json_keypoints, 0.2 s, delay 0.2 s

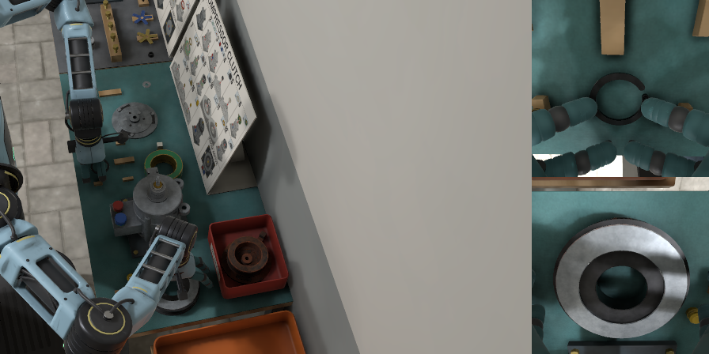R 387 -286 31, 0 0 -100, -100 9 0, 112, tips 19 -78 124, 19 79 123, -19 79 123, -19 -78 124. L 294 83 -5, 0 0 -100, -9 -100 0, 31, tips 19 23 110, 19 -24 109, -19 -10 105, -19 11 105. Base. Camera 135 -960 1553, 30 48 -82, 93 -35 13
{"right": {"points": [387.7, -286.3, 150.9, 453.0, -291.9, 30.7, 321.8, -280.6, 31.1], "thumb": [18.7, -77.7, 124.1], "index": [18.6, 79.1, 123.1], "middle": [-18.6, 79.2, 123.4], "ring": [-18.6, -77.9, 124.0]}, "left": {"points": [293.7, 82.8, 115.0, 291.6, 57.9, -5.1, 296.0, 108.6, -4.9], "thumb": [18.6, 22.5, 109.7], "index": [18.6, -24.5, 109.4], "middle": [-18.6, -10.5, 104.7], "ring": [-18.6, 10.6, 105.1]}, "base": [0.0, 0.0, 0.000]}

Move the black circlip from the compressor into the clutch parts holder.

{"right": {"points": [386.8, -286.6, 137.6, 447.8, -291.8, 17.5, 325.3, -281.2, 17.8], "thumb": [18.5, -59.8, 131.3], "index": [18.6, 60.2, 131.1], "middle": [-18.6, 59.0, 131.3], "ring": [-18.6, -57.9, 131.5]}, "left": {"points": [294.1, 82.8, 130.2, 291.2, 50.8, 10.1, 296.8, 115.9, 10.4], "thumb": [18.6, 29.3, 112.7], "index": [18.6, -34.4, 117.3], "middle": [-18.6, -24.3, 109.3], "ring": [-18.6, 24.9, 109.7]}, "base": [-0.1, 0.1, 0.000]}
